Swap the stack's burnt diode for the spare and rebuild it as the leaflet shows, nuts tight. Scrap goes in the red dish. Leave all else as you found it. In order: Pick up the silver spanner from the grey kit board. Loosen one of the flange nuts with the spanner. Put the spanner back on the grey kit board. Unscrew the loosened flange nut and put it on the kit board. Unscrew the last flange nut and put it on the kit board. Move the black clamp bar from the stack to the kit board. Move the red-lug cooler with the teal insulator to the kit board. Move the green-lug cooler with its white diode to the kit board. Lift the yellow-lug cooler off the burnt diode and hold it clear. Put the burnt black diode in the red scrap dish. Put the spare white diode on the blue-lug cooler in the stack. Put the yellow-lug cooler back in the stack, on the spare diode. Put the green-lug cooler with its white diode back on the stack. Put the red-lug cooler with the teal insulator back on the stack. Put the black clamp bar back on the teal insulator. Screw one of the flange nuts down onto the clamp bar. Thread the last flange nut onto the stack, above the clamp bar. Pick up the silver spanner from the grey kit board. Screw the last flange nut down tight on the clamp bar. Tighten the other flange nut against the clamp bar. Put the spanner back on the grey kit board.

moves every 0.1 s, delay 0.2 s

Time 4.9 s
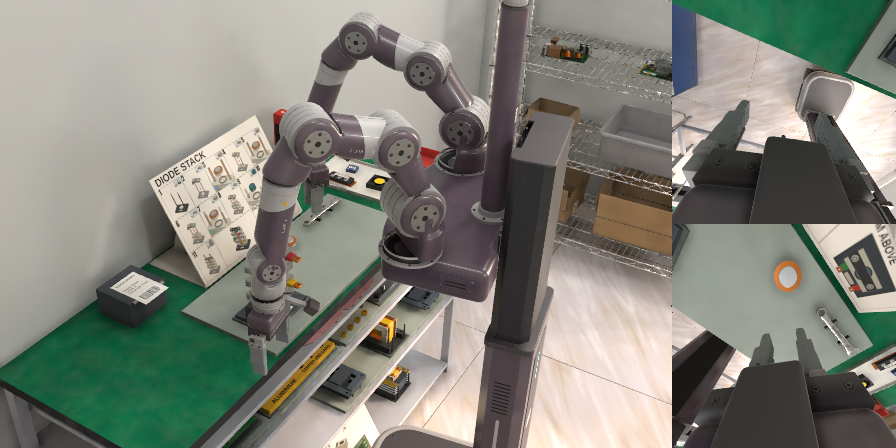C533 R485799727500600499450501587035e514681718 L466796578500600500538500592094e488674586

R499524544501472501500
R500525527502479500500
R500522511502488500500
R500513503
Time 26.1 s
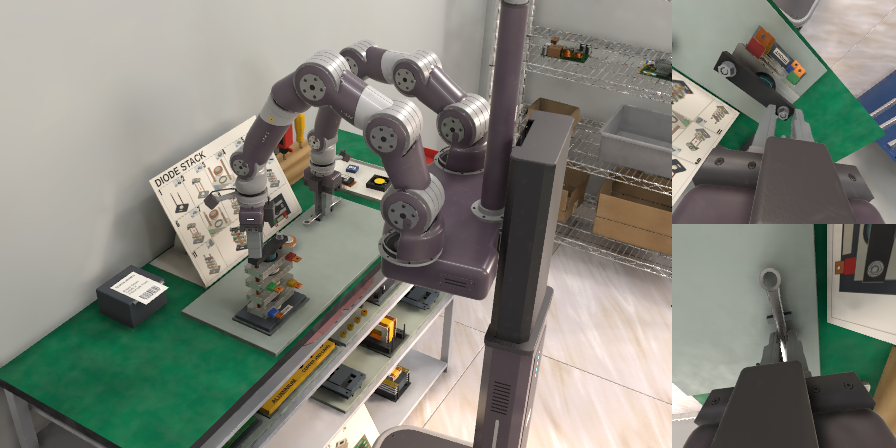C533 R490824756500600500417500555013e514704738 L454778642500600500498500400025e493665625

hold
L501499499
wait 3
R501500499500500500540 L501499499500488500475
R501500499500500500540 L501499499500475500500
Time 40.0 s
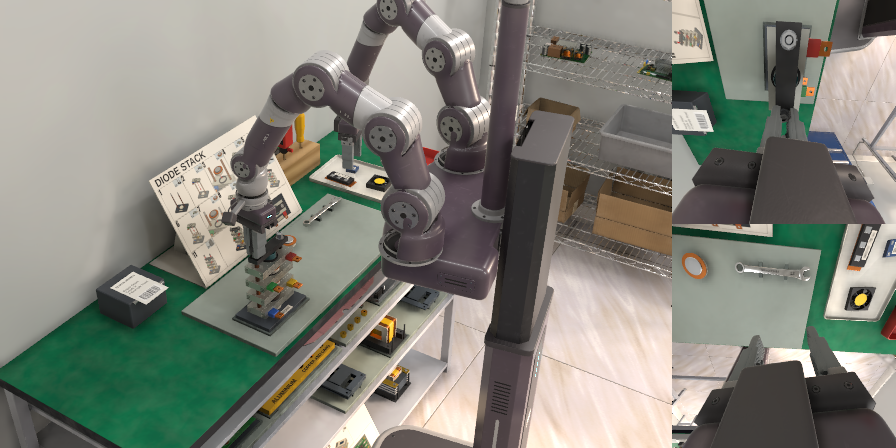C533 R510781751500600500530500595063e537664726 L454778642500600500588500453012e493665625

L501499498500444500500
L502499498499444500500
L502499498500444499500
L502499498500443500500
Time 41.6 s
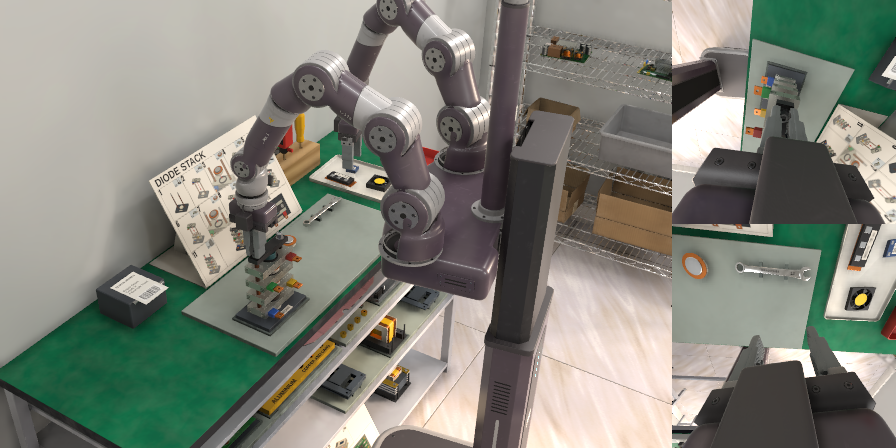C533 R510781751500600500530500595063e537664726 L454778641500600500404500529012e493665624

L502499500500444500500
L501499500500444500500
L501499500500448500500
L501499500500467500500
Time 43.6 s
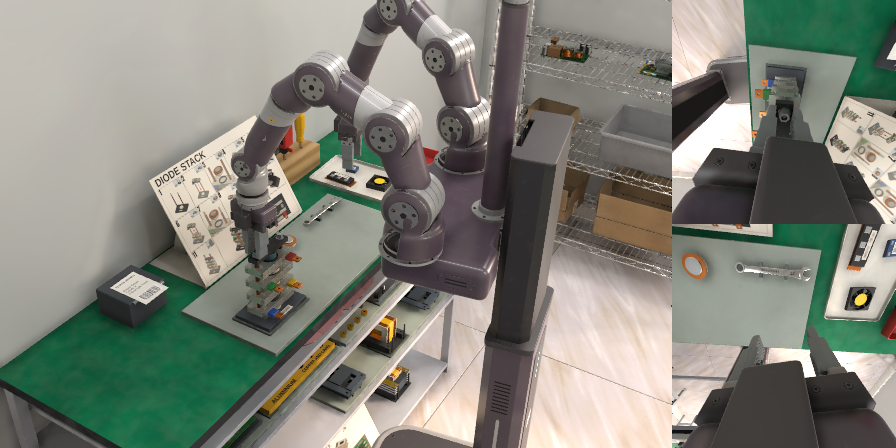C533 R510781751500600500530500595063e537664726 L454778642500600500435500576023e493665625

L501499499500556500500
L501499499500556500500
L501499500500556500500
L500499500500552500500
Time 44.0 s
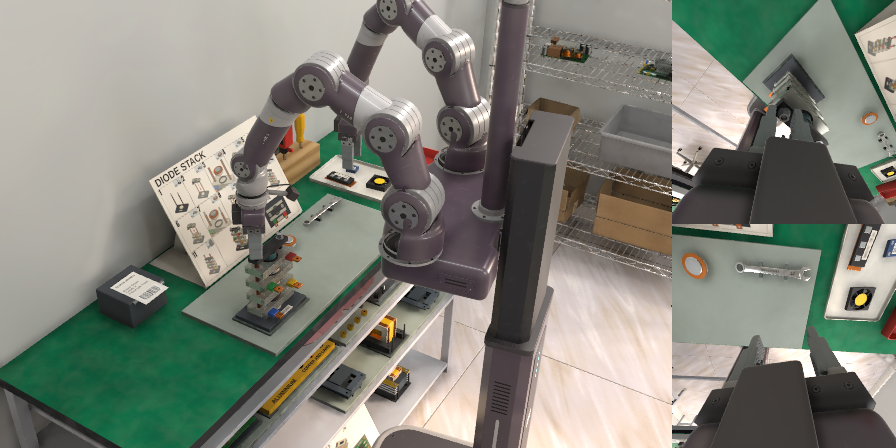C533 R510781751500600500530500595063e537664726 L454777641500600500512500599023e493665624

L500500499500533500500
L501499499500512500500
L501499499
hold
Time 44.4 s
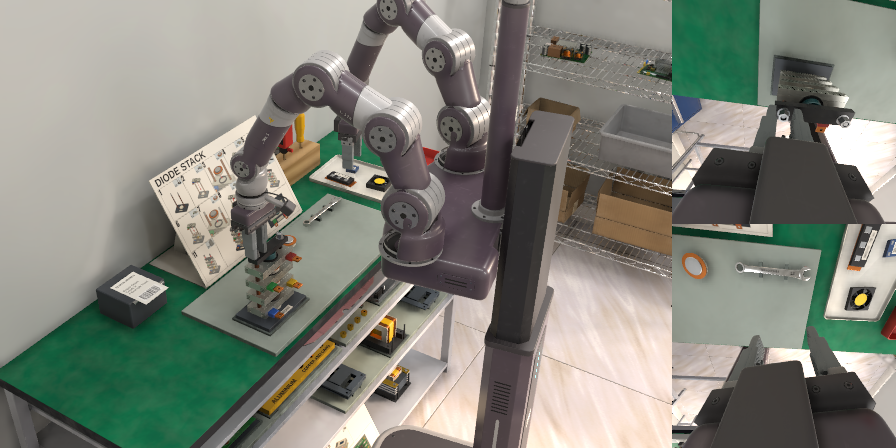C533 R510781751500600500530500595063e537664726 L454778642500600500559500581023e493665625

L501500499500498500477
L501499499500489500500
L501499499500477500500
L501499500500464500500
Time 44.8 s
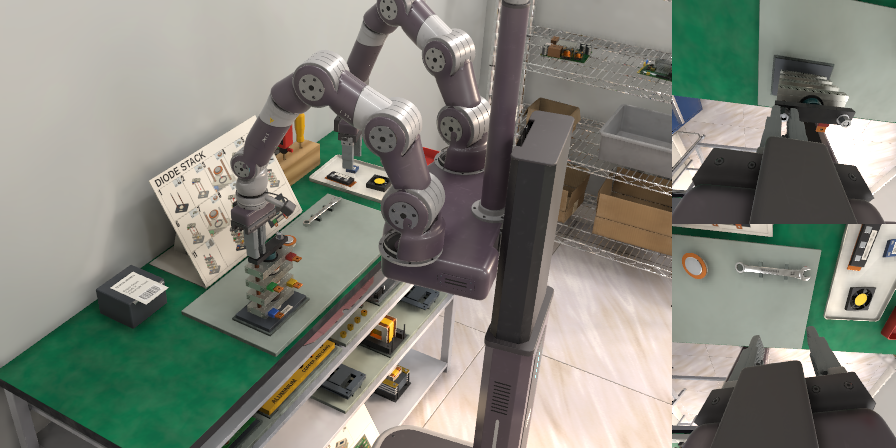C533 R510781751500600500530500595063e537664726 L454778641500600500553500585012e493665625

L501499499500455500500
L501499499500451500500
L501499499500451500500
L501499499500451500500
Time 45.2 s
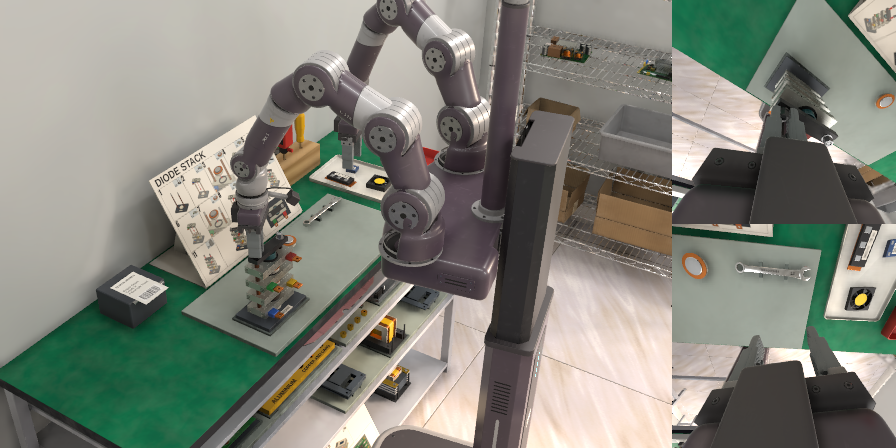C533 R510781751500600500530500595063e537664726 L454777642500600500494500600012e493665624

L501499499499451500500
L501499499499451500500
L501499499500451500500
L501499499500450500500
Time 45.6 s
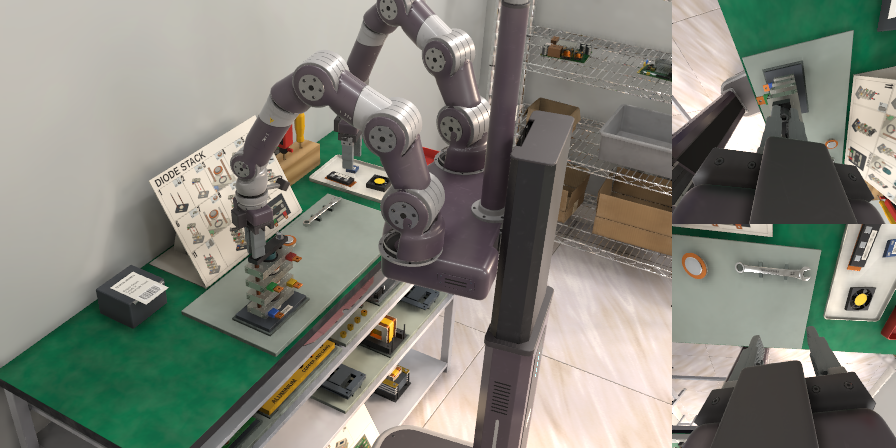C533 R510781751500600500530500595063e537664726 L454777642500600500429500571012e493665625

L501499499499450500500
L501499498499451500500
L501499498499451500500
L501499498499451500500
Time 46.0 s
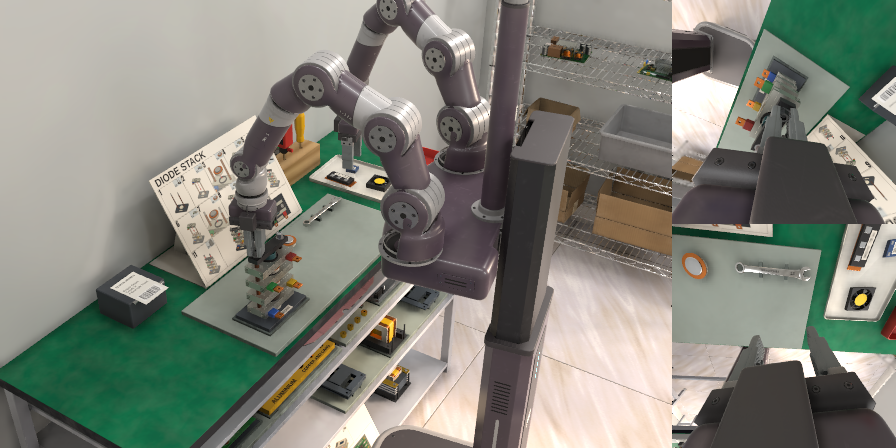C533 R510781751500600500530500595063e537664726 L454777642500600500400500505012e493665624

L501499499500454500500
L502498499500471500500
L502496499500489500500
hold
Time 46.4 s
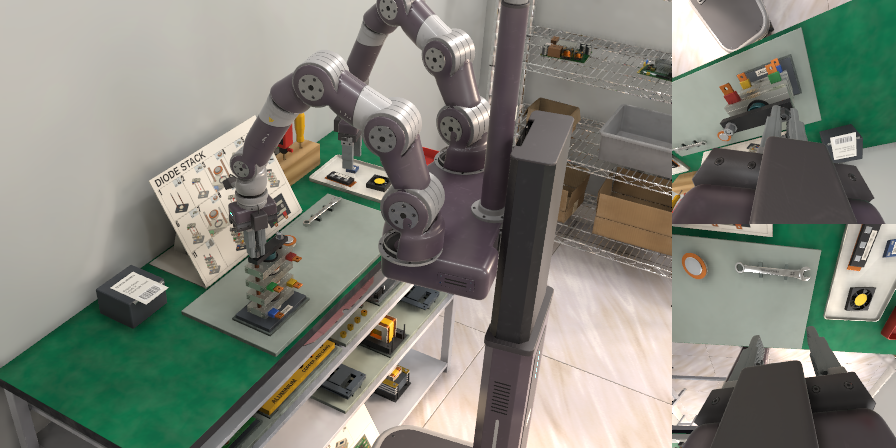C533 R510781751500600500530500595063e537664726 L454777642500600500415500447012e493665624

hold
hold
L501491499500502500500
L501483499500504500500
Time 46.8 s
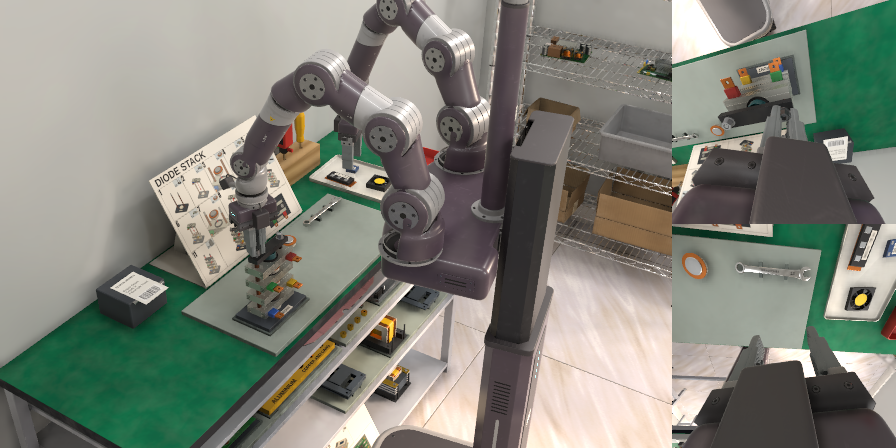C533 R510781751500600500530500595063e537664726 L454777642500600500416500445012e494664624

L498476500500507500500
L495475502500508500500
L491485504500507500500
L487499506500506500500
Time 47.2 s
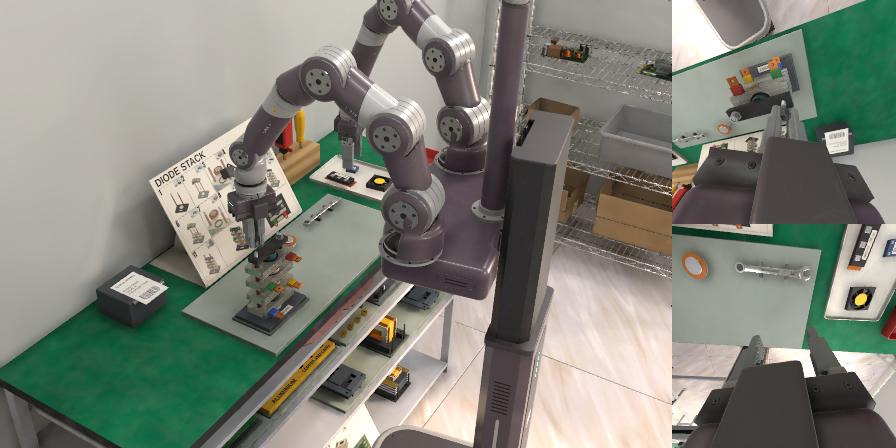C533 R510781751500600500530500595063e537664726 L453768642500600500412500453012e497660623

L481516509500507500500
L477529511500510500500
L477538511500512500500
L477543510501513501500
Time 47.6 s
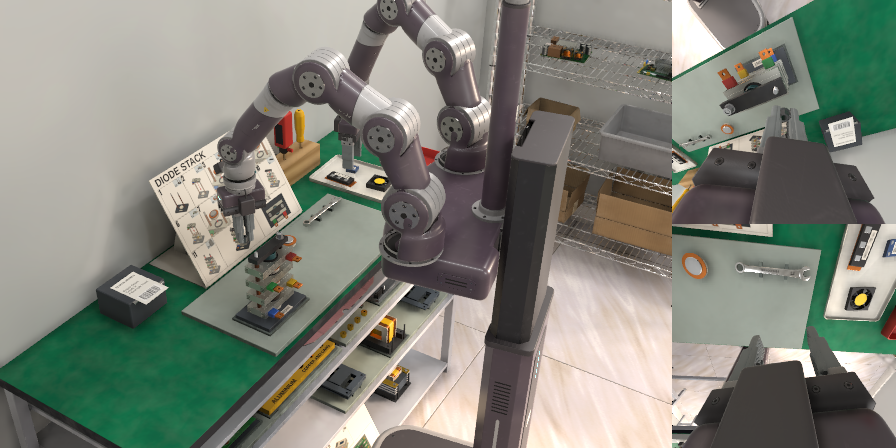C533 R510781751500600500530500595063e537664726 L445773646501600499407501463012e490667626

L478546510501513502500
L480547510501512501500
L480547510501512501500
L481548509501513502500
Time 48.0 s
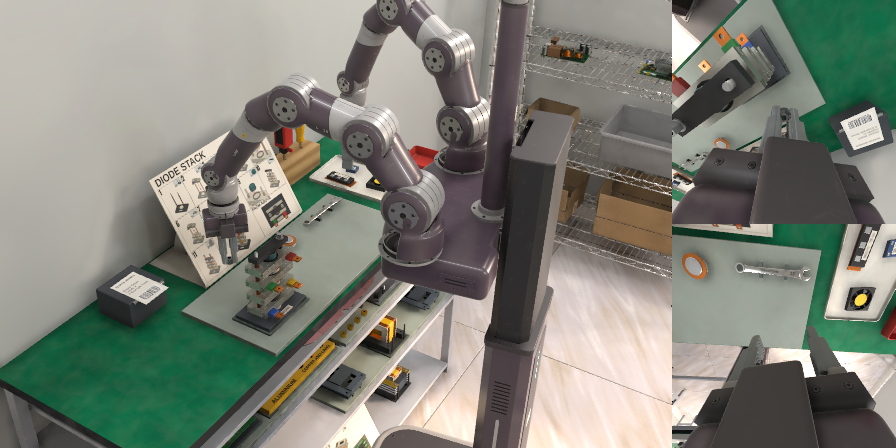C533 R510781751500600500530500595063e537664726 L436793650502600499402502481012e477684632

L483548508501513502500
L486547506501512501500
L491541504501510501500
L497533501500508501500
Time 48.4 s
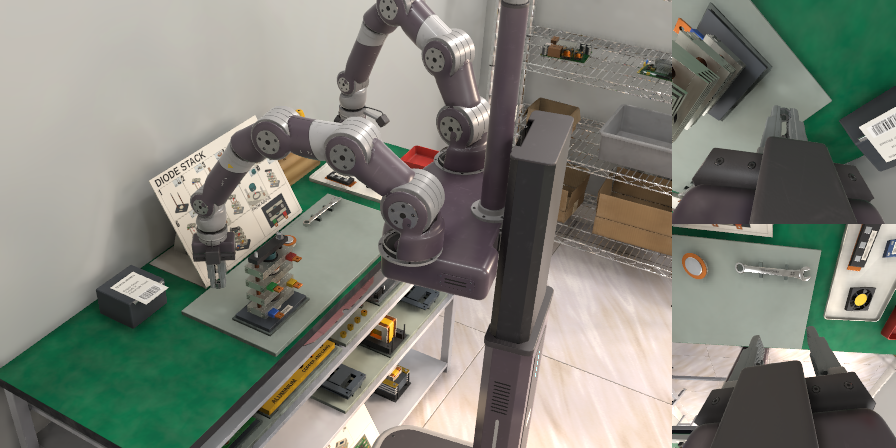C533 R510781751500600500530500595063e537664726 L428813654502600499400502499012e470704635

L500522500500505501500
L501513500
L501505500
L501501499
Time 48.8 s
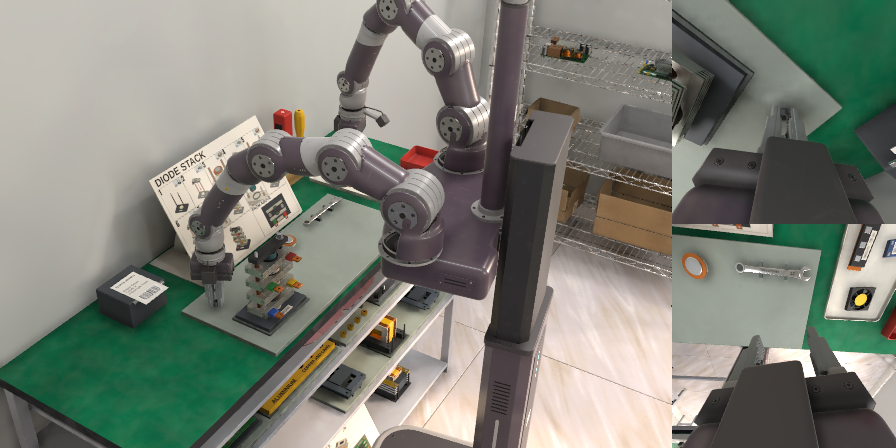C533 R510781751500600500530500595063e537664726 L427824655501600499400501507012e468714636

hold
L501501499500500500500
hold
L501501499500500500513
hold
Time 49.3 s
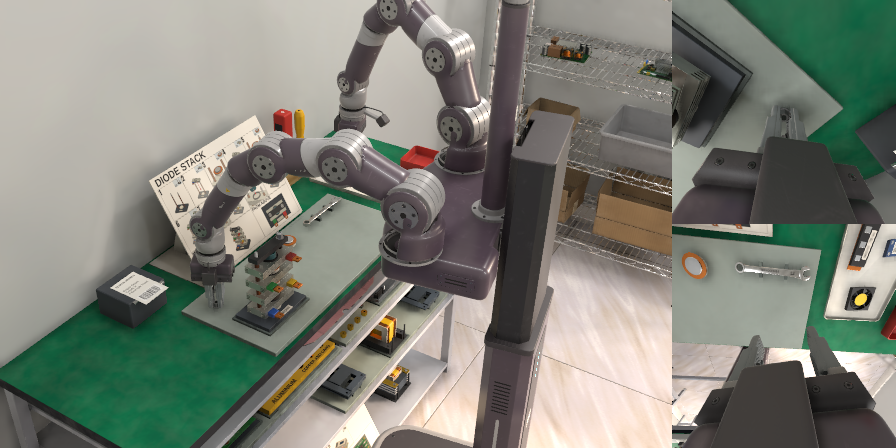C533 R510781751500600500530500595063e537664726 L427824655500600500400500507012e468714636

hold
hold
hold
hold
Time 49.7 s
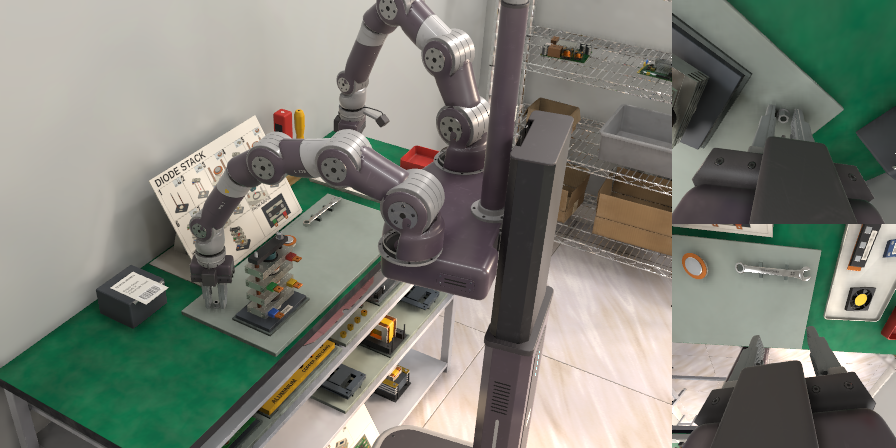C533 R510781751500600500530500595063e537664726 L427824655501600500400501507025e468714636

L501498499500502500500
L501490499500515500500
L501480500500529500500
L503472500501542500500
L507468500501550500500
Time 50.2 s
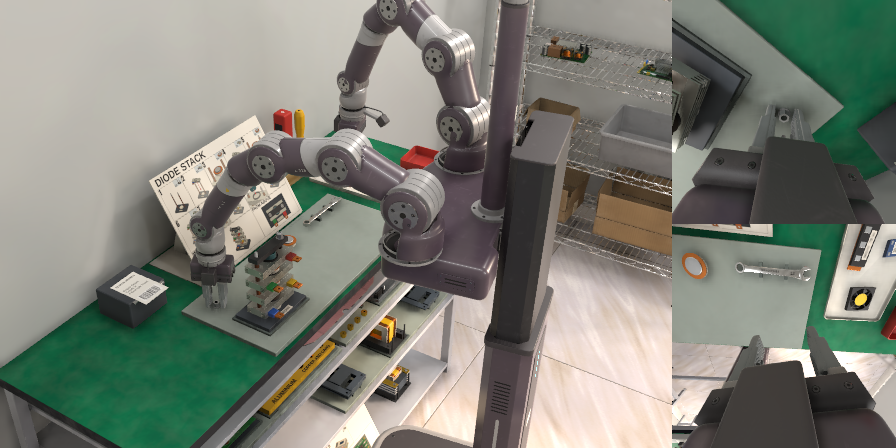C533 R510781751500600500530500595063e537664726 L427822654500600499402500522025e468710636

L511467500500553500500
L514467501500554500500
L516468502500554499500
L517468502500554499500
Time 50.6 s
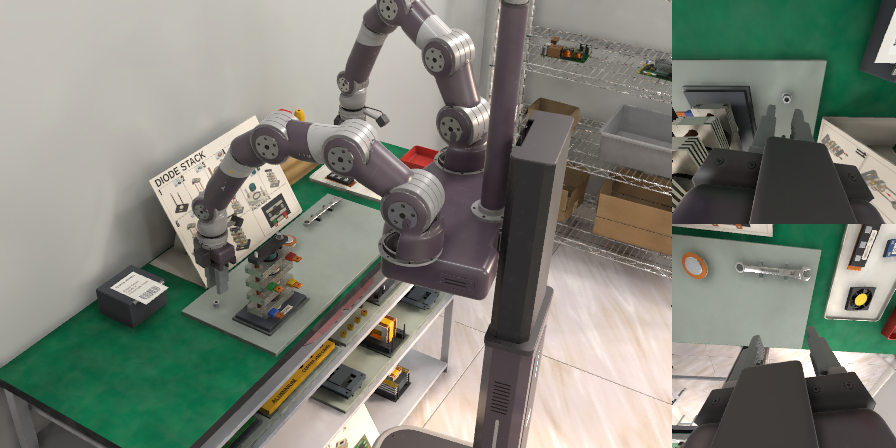C533 R510781751500600500530500595063e537664726 L430809655499600500442500582025e473697636

L518469502499554499500
L519469502499554499500
L519469502500554499500
L519469502500554499500
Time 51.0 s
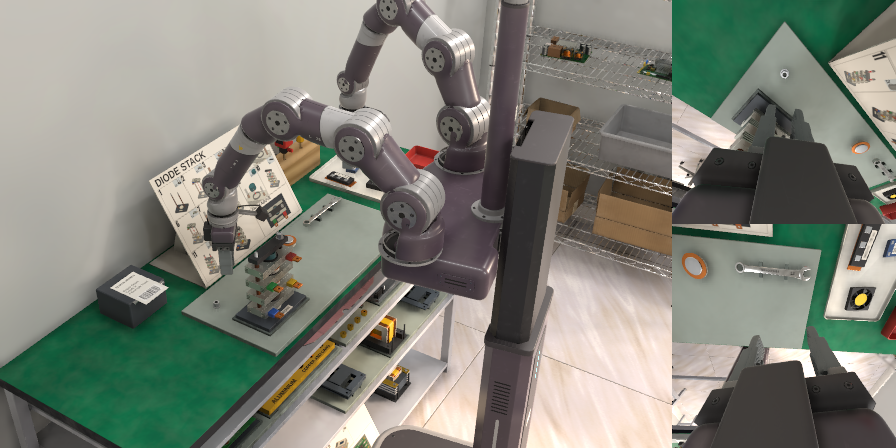C533 R510781751500600500530500595063e537664726 L437795656499600500519500598025e479684635

L519469502500554499500
L519470501500554499500
L519471502500554500500
L520471502500554500500
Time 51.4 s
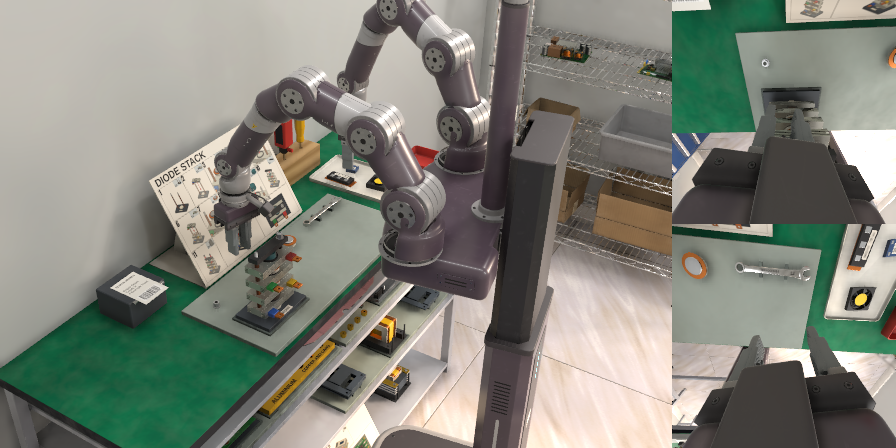C533 R510781751500600500530500595063e537664726 L445782657499600500584501555025e488673634

L521472502500554499500
L521473502500554499500
L522476502500554499500
L523479503500552499500
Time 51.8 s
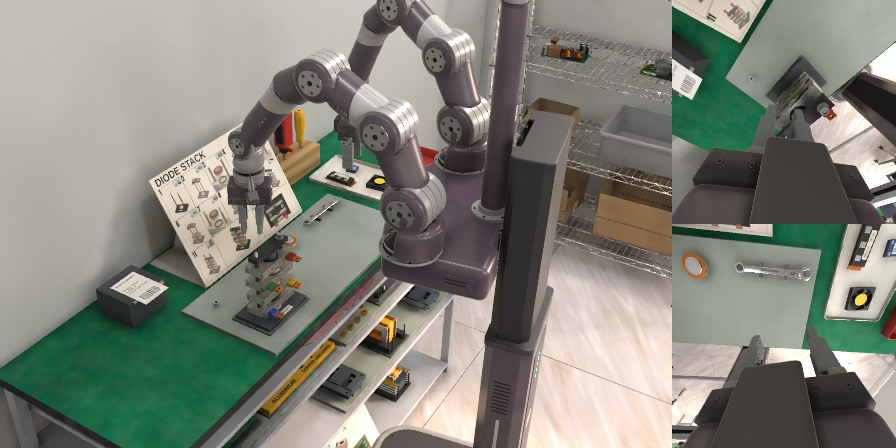C533 R510781751500600500530500595063e537664726 L453771659499600501598501478025e497664631

L522486503500543499500
L519494502500536500500
L515505501500538500500
L512514501500542499500
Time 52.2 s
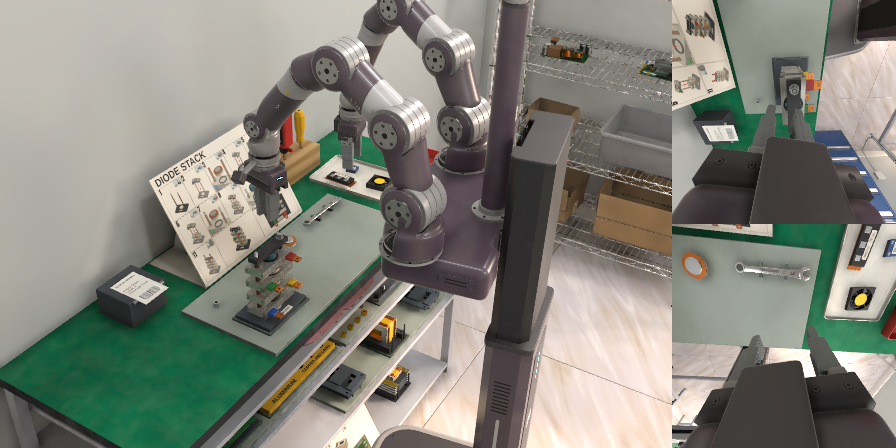C533 R510781751500600500530500595063e537664726 L462763660500600500561500420025e504659630

L508519500500540499500
L504518499501533500500
L502511498501520500500
R501499499 L501504498
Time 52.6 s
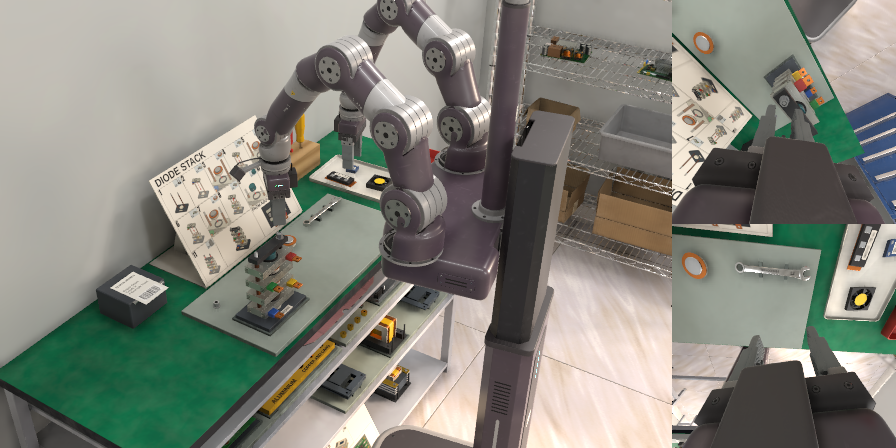C533 R510781751500600500530500595063e537664726 L466770661500600500507500400025e503661632

hold
hold
hold
hold
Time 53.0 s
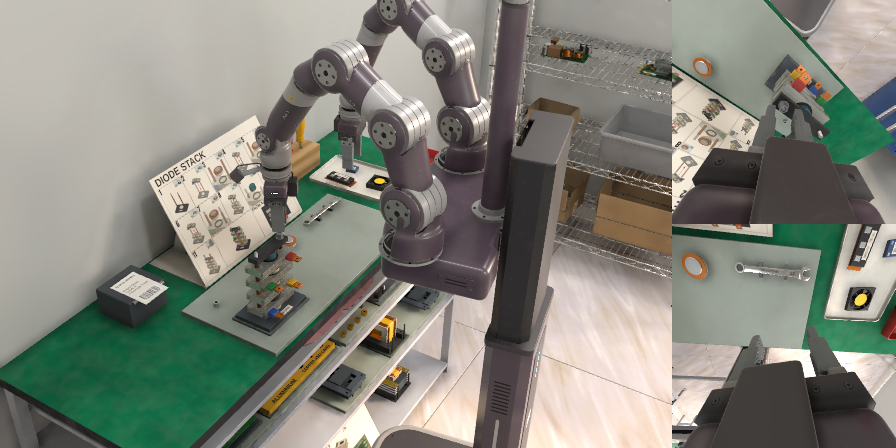C533 R510781751500600500530500595063e537664726 L466772661501600500496500400025e502662632

hold
L501506500
L501513500
L501515500499500501500
L501513499
L500508499
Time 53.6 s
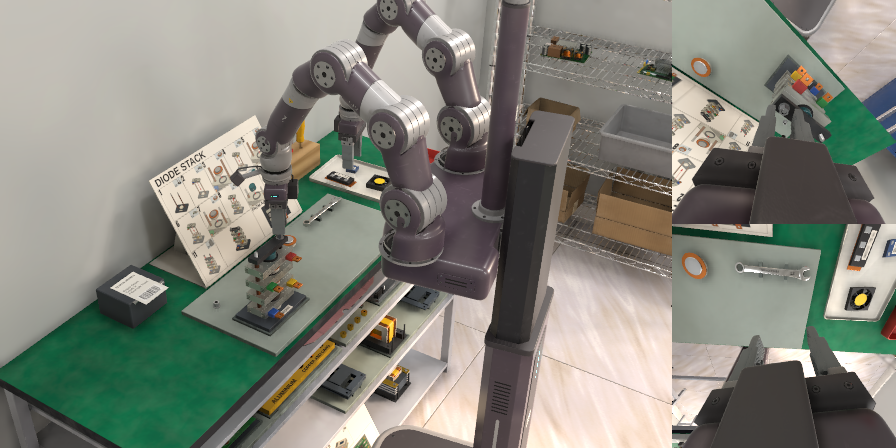C533 R510781751500600500530500595063e537664726 L466775661501600500496500400025e500664634

hold
L501499499
hold
hold
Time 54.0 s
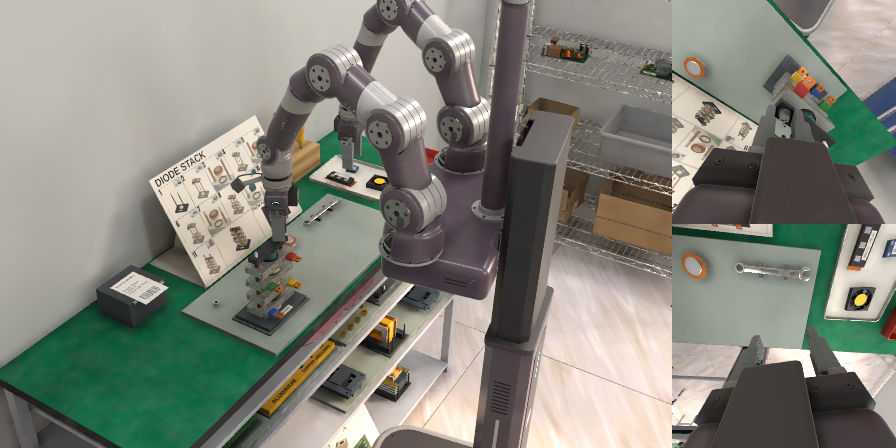C533 R510781751500600500530500595063e537664726 L466779661500600499496499400025e499666635

hold
hold
L501499499500488500475
L501499499500474500500
L500499500500460500500
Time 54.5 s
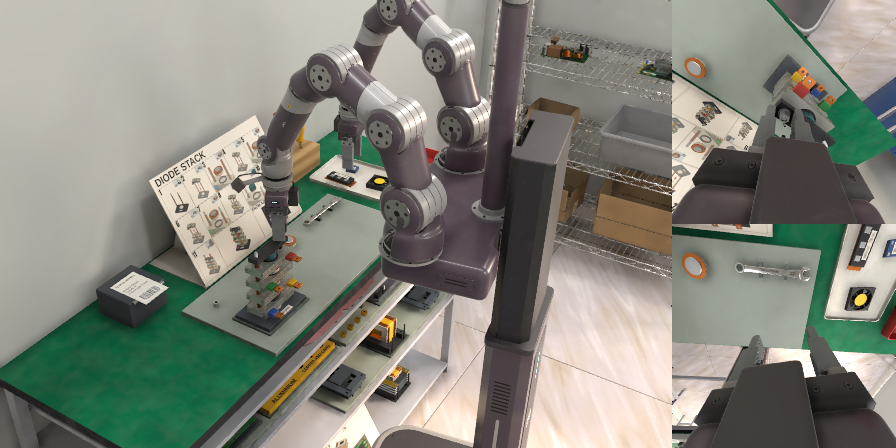C533 R510781751500600500530500595063e537664726 L466778661500600499502499400012e499666635

L501499500500451500500
L501499500500447501500
L501499499500446501500
L501499499500446500500
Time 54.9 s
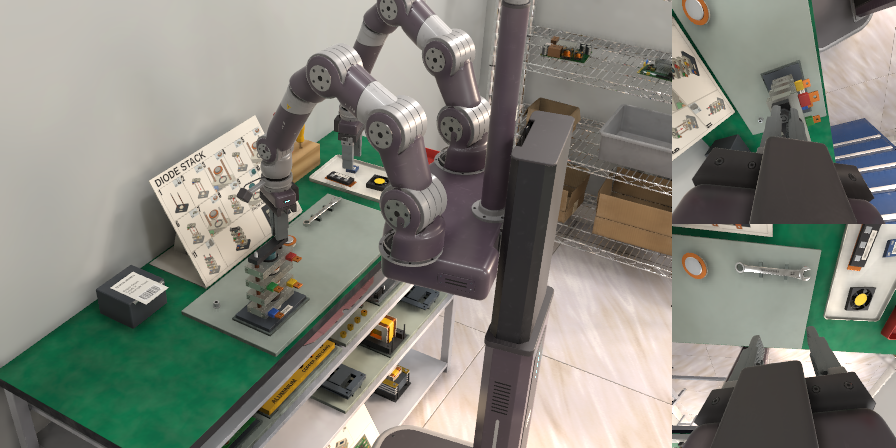C533 R510781751500600500530500595063e537664726 L466778661500600500564500423012e499666635

L501499499500446500500
L501499499500445500500
L501499499500445500500
L501499499499446500500
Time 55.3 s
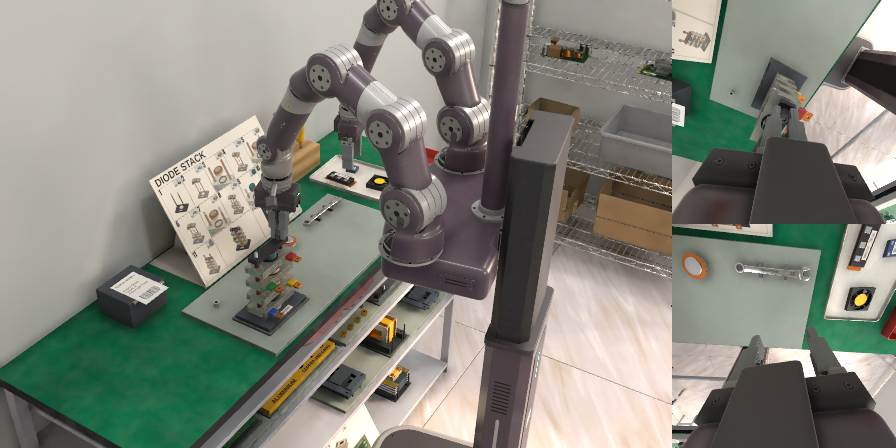C533 R510781751500600500530500595063e537664726 L466778661500600500600500493012e499665635

L501499499499446500500
L501499499500446500500
L502499499500446500500
L502499499500446500500
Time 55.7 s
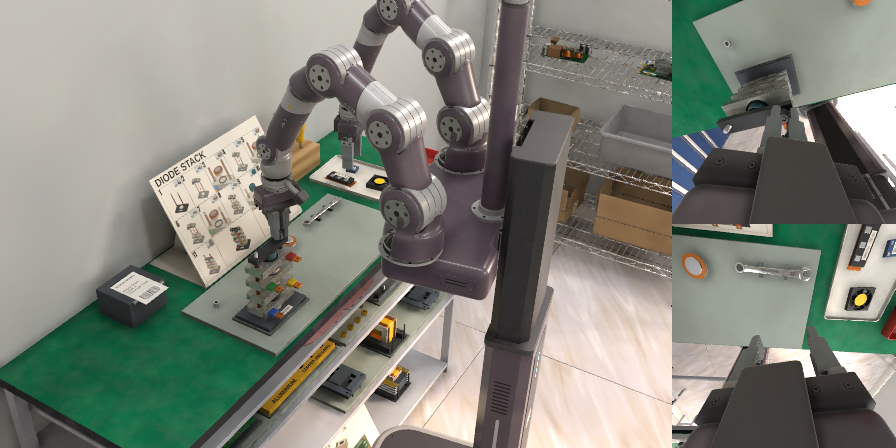C533 R510781751500600500530500595063e537664726 L466778661500600500574500567012e499665635

L502499500500446500500
L502499500500446500500
L502499500500446500500
L502499500500446500500
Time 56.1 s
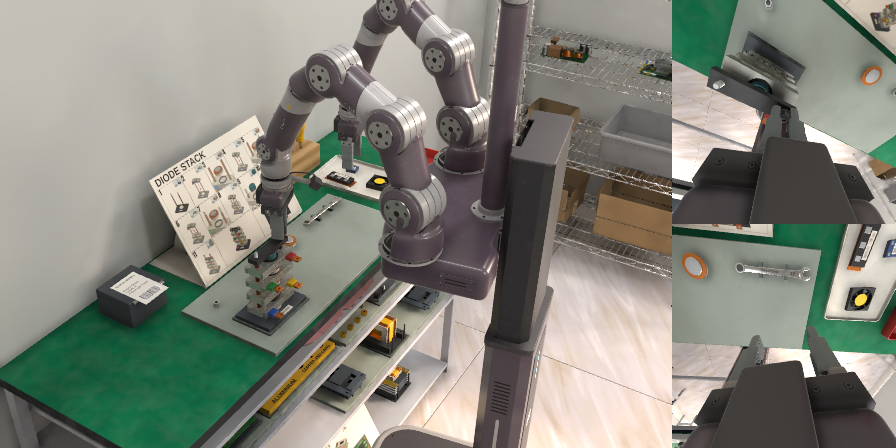C533 R510781751500600500530500595063e537664726 L466778661500600500504500600012e499665635

L502499500500446500500
L502499500500445500500
L502499500500445500500
L502499500500446500500
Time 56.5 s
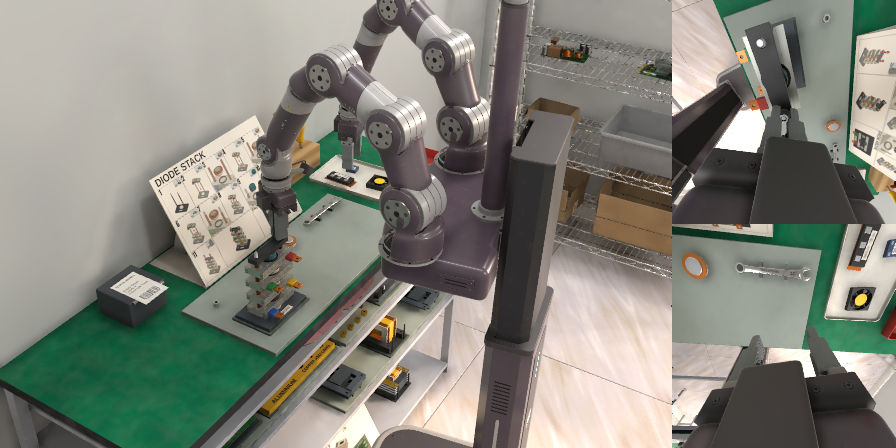C533 R510781751500600500530500595063e537664726 L466778661500600500430500572012e499665635

L501499500500446500500
L501499500500446500500
L501499500500446500500
L501499500500446500500
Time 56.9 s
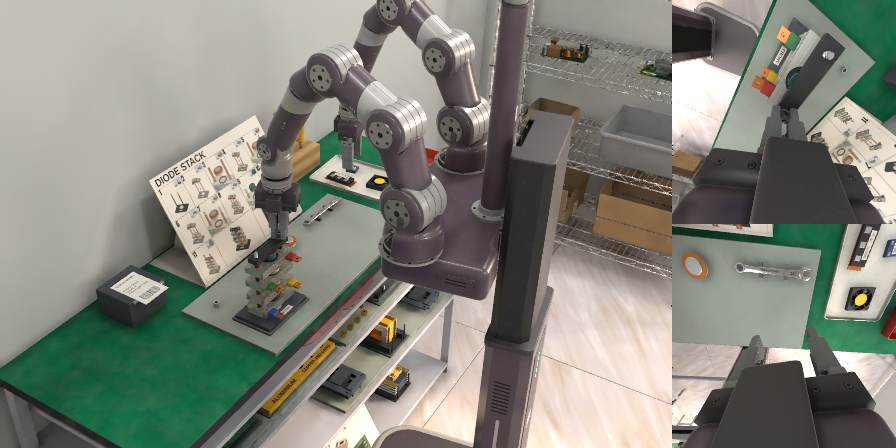C533 R510781751500600500530500595063e537664726 L466778661500600500400500500012e499665635

L501499500500449500500
L501499500500468500500
hold
hold
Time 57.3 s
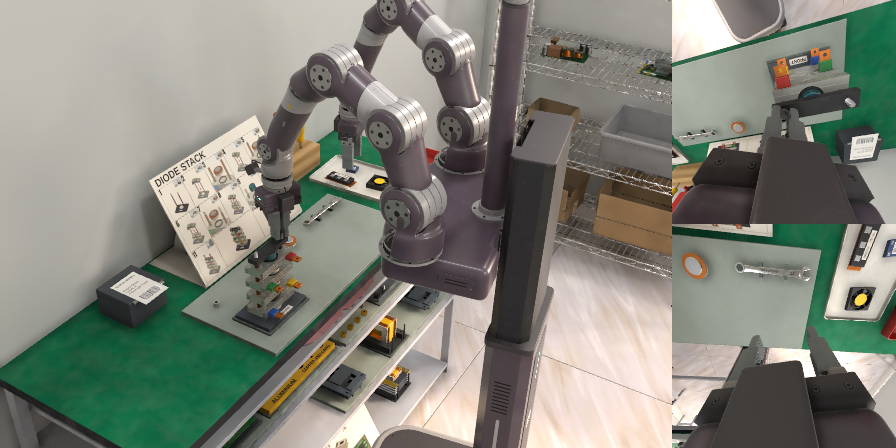C533 R510781751500600500530500595063e537664726 L466778661500600500422500437012e499665635

L501499500500500500500
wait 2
L501499500500513500511
L501499500500527500500
L501499500500541500500
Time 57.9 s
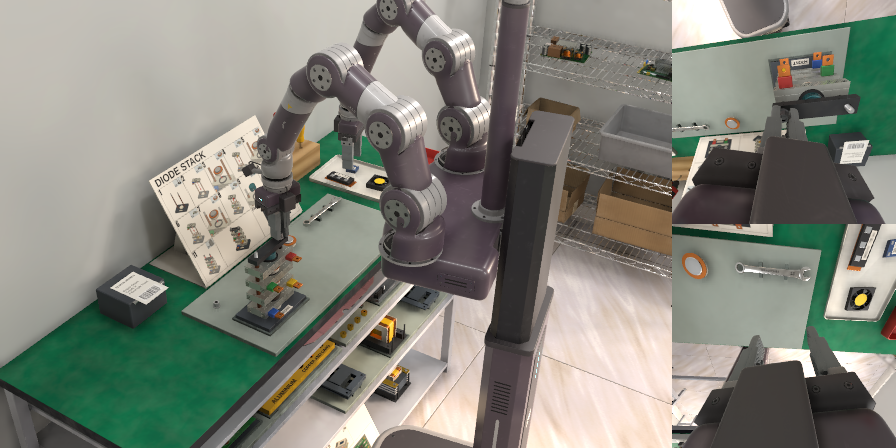C533 R510781751500600500530500595063e537664726 L466778661500600500419500442017e499665635

L501500499500551500500
L501500499500556500500
L501499499500556499500
L500499499501556499500
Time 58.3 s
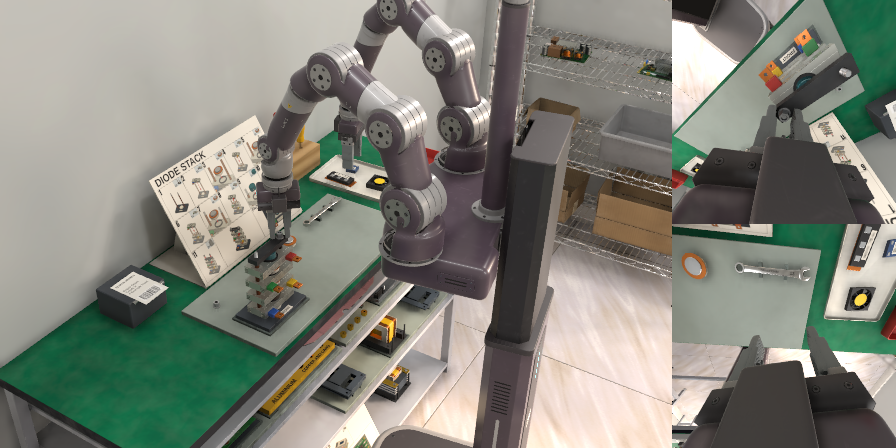C533 R510781751500600500530500595063e537664726 L466778661499600500400499508023e499665635

L500499499501556500500
L501499499500556500500
L501499499500556500500
L501500499500556500500
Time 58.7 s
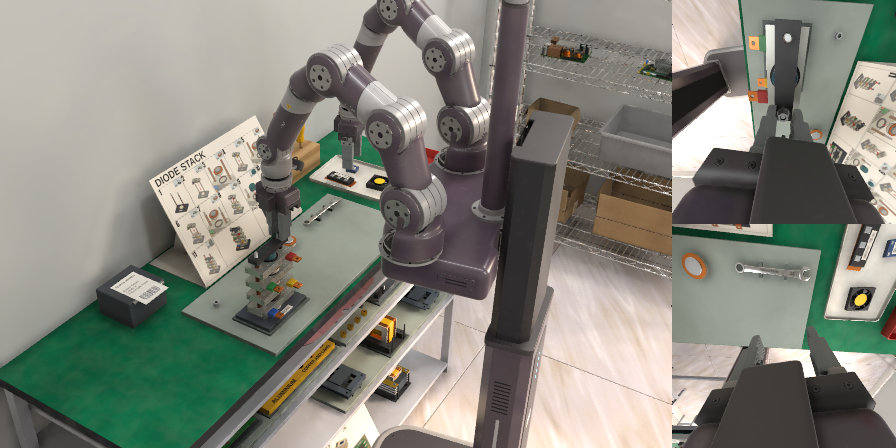C533 R510781751500600500530500595063e537664726 L466778661500600500439500579023e499665635

L501500499500557500500
L501499499500557499500
L501499499500556499500
L500499499501556500500
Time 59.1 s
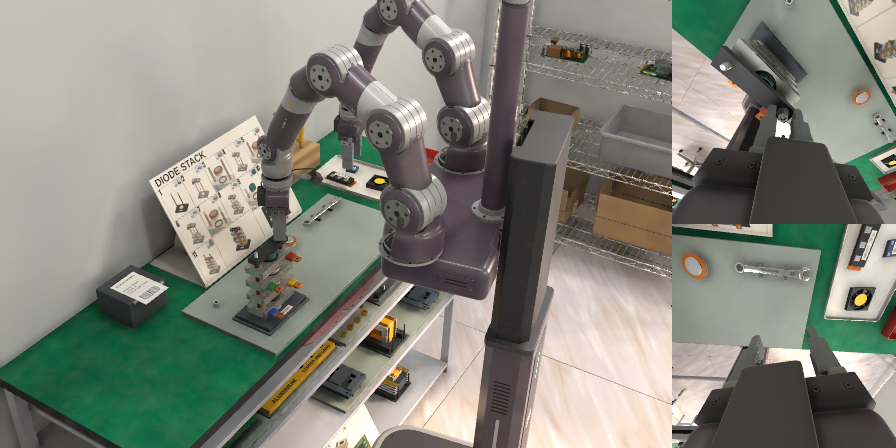C533 R510781751500600500530500595063e537664726 L466778661500600500518500598023e499665635

L500499499501556500500
L501499498500556500500
L501499498500556500500
L501499499500556500500
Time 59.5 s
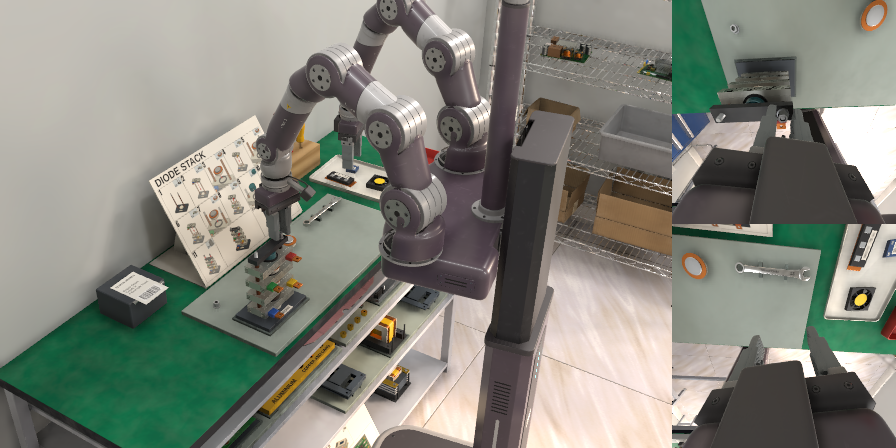C533 R510781751500600500530500595063e537664726 L466778661500600500585500553023e499665635

L501500499500556500500
L501500499500556500500
L500499499501556500500
L500499499501556500500
